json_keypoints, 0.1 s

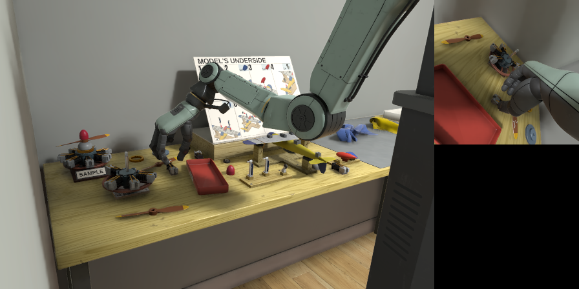R 498 350 857, 16 4 -99, -23 97 1, 28, tips 20 33 149, 30 80 150, 8 80 150, -14 49 79. Camera -414 446 1196, 92 -23 -31, -24 -97 2
{"arm": {"points": [479.4, 344.4, 975.7, 503.6, 326.4, 857.2, 492.6, 372.7, 857.5], "thumb": [19.7, 32.8, 149.1], "index": [30.3, 79.6, 149.9], "middle": [8.3, 79.6, 149.8], "ring": [-13.6, 48.8, 79.3]}}

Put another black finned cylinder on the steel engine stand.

{"arm": {"points": [479.7, 343.5, 971.4, 504.6, 324.9, 853.1, 493.5, 371.6, 853.1], "thumb": [19.7, 32.9, 149.2], "middle": [8.4, 79.4, 149.8], "ring": [-13.7, 48.8, 79.4]}}
